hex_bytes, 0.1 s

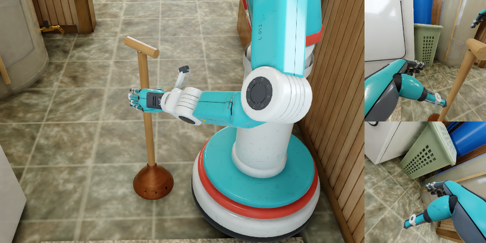R -251 404 990, 0 100 0, -100 0 -3, 63, tips 10 -8 81, 14 69 82, 3 70 83, -8 70 80, -19 69 68. L -79 507 668, -15 51 85, 99 11 10, 63, tips 10 8 81, 14 -69 82, 3 -70 83, -8 -70 80, -19 -69 68. Camera 986, 0 67 75, 100 0 0

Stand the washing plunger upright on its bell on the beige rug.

80080080080080080000080080080080080080080080080080080080080080080085B7E888F81E8E77F3000800800800800800800800800800800800800800800800
